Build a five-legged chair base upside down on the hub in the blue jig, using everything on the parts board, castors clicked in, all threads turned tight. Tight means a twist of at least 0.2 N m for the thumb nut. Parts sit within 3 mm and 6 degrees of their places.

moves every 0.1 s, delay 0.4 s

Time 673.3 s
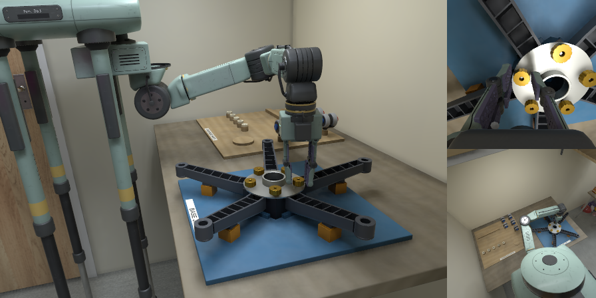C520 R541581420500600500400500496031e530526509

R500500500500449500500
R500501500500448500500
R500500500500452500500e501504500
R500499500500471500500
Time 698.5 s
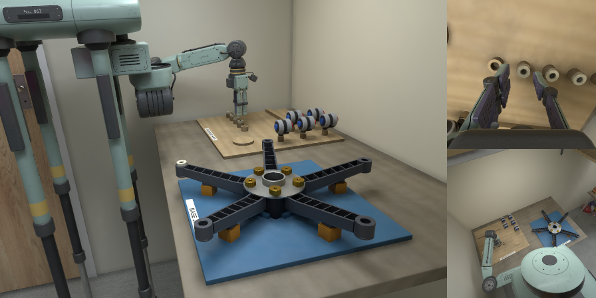C520 R513582587500600499460501592037e425538597

R500504500500499500500
R500509500
R500515500
R500518500
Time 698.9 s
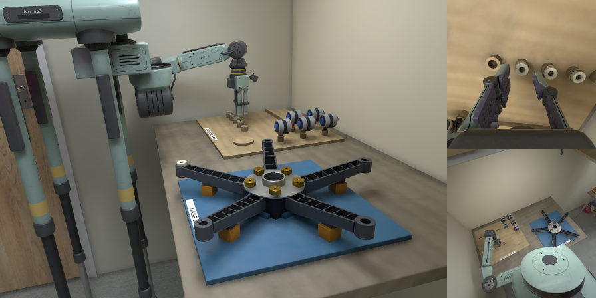C520 R514583587500600500460500592037e426539597

R500515500e498505500
R500509500
R500504500
hold
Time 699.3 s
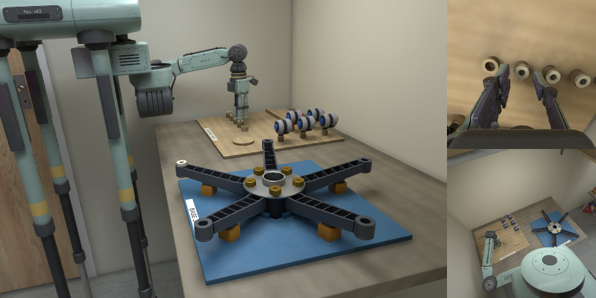C520 R514587587500600500460500591037e426541597

hold
hold
R500500500500500500463
hold
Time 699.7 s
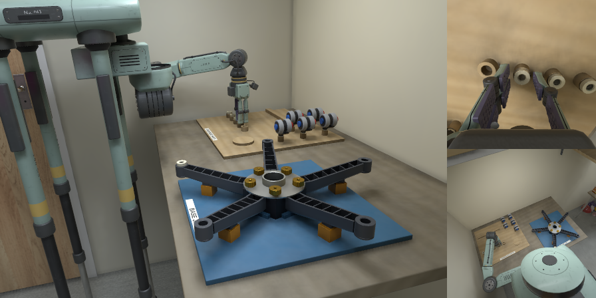C520 R514591587500600500460500591037e425542597

hold
hold
hold
hold
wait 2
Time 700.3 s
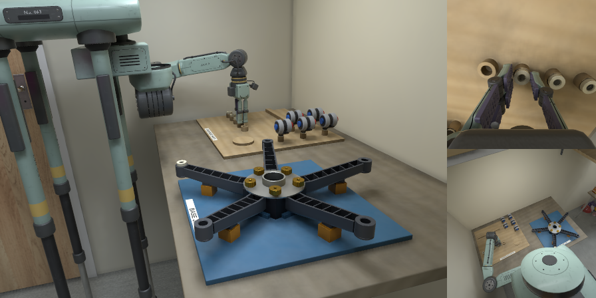C520 R514591587500600500460500591024e425543597

hold
hold
R500498500
R500495500
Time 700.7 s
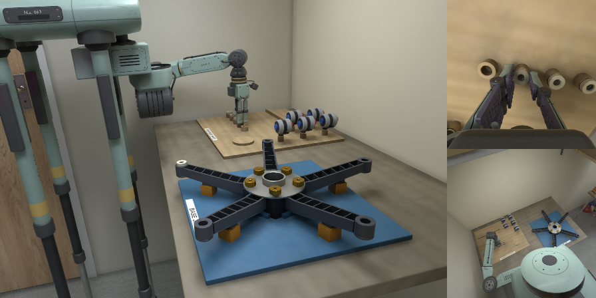C520 R514591587500600500460500591023e425543597

R500490500
R500485500
R501481495
R502479487
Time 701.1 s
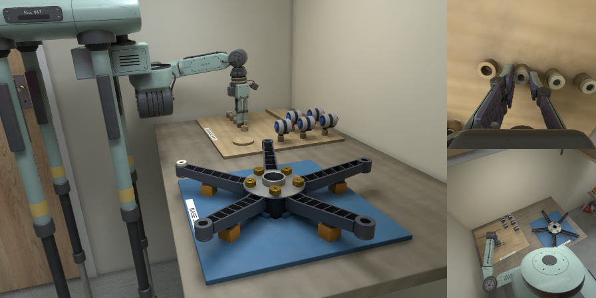C520 R514591587500600500460500591023e425542597

R504479475e510483499
R506480461e514483500
R508483450e521483500
R510486442e528481499
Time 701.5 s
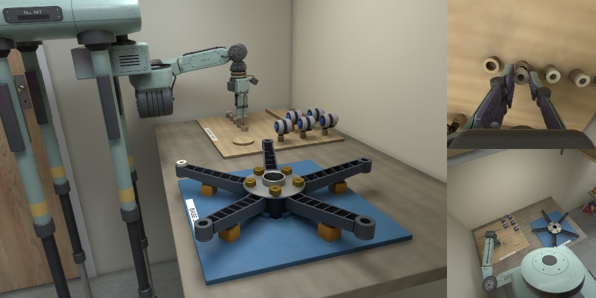C520 R514584587500600500459500591023e426540597

R511487437e534481498
R511488436e538480496
R510490436e542478492
R510491434e546478489
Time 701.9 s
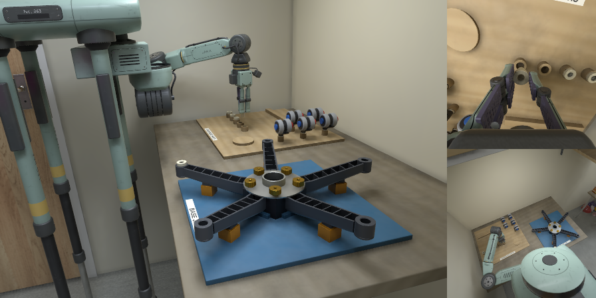C520 R517576570500600501460500591023e432532597

R511493434e549479485
R511495436e556492484
R511496435e561496479
R512498436e563503475
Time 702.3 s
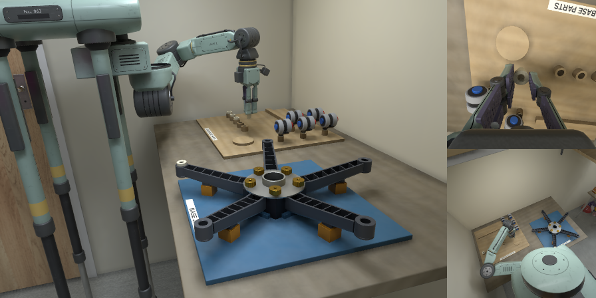C520 R521571543500600501460499591023e449523595

R510500439e559503470
R509501445499500499500e548498469
R507501459e537505475
R505502473e527511483
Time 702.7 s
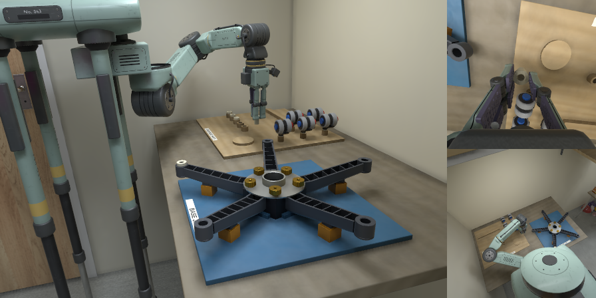C520 R526568514500600501460499591023e474516587

R503502486e514507491
hold
R501500499
hold
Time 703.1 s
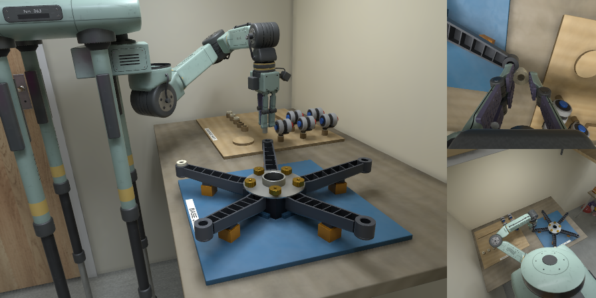C520 R530568490500600501460500591023e497517574

hold
R500503501
R500505501
R501506501
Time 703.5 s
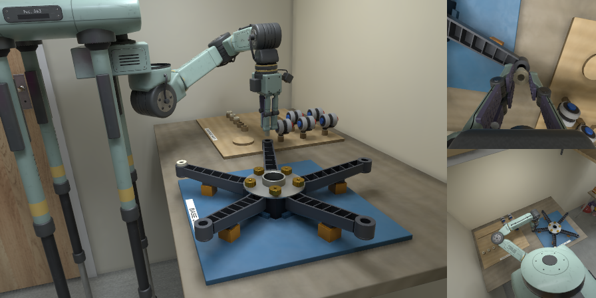C520 R531569486500600500459500591023e501519571

R501506501500500501500
hold
R500501500
hold
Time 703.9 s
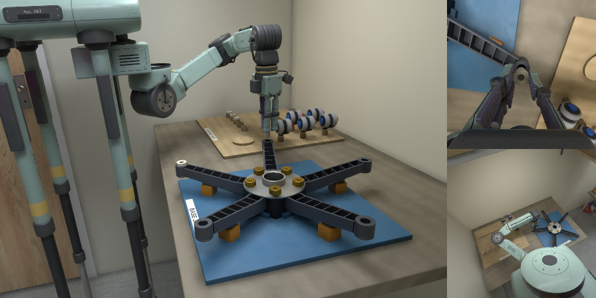C520 R531570487500600500460500591023e501520571

hold
R500502500
R500503500
R500505500
R500508500
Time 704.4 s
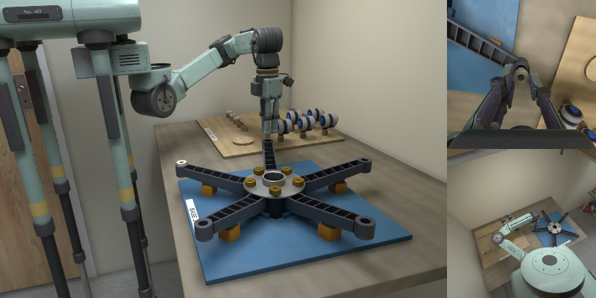C520 R531571487500600500460500591023e501521572

R500510500
R500510500
R500508500
R500506500
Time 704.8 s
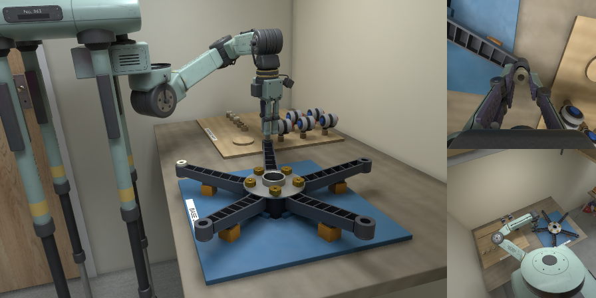C520 R531573487500600500459500591023e501521572

hold
hold
R500500500
Re498496500
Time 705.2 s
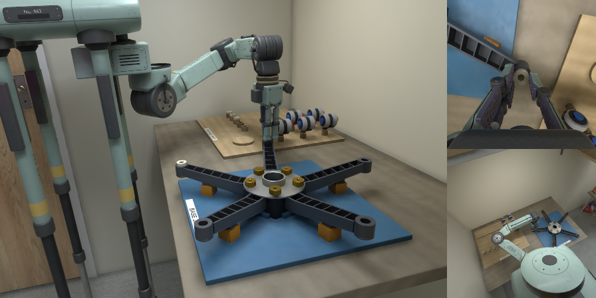C520 R531577487500600500460500591023e502523572

hold
hold
R500500500500500500514
hold
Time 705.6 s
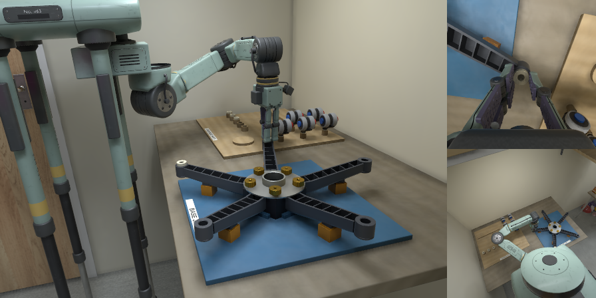C520 R531578487500600500460500591023e502524572

hold
hold
R500499500
R500496500
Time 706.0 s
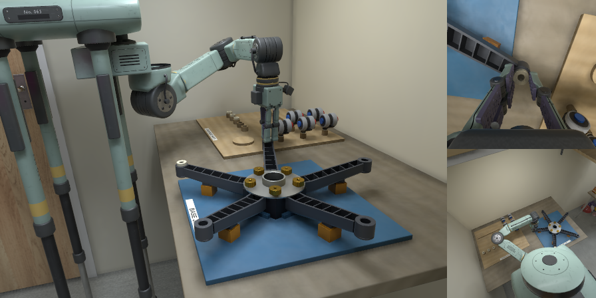C520 R531578487500600500459500591025e502523572

R500492501
R499486506
R498483513500499500500
R496484527500498500500e478498518
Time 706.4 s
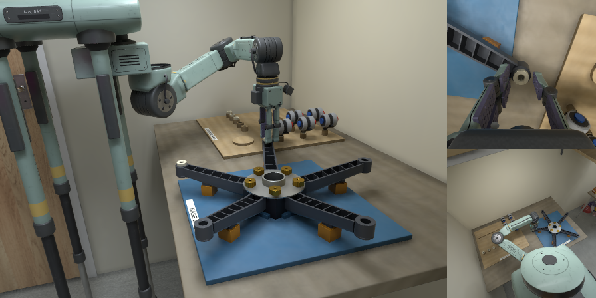C520 R531577487500600500460500591037e502523572

R493488541500498500500e467503527
R490494554500498500500e456512534
R489500562500498500500e449518535
R489502566500497500500e438508531
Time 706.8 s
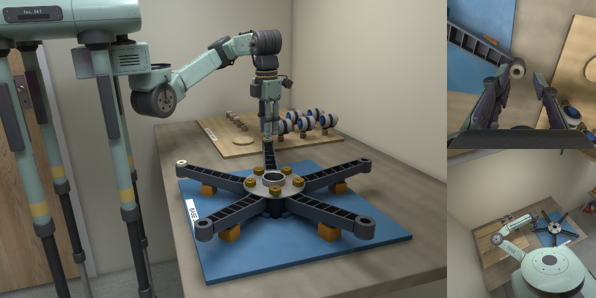C520 R531572490500600500459500591037e499522574

R488503567501497501500e434502525
R488505566501497501500e435498516
R488506567501497500500e435501512
R488507567501497500500e441503507
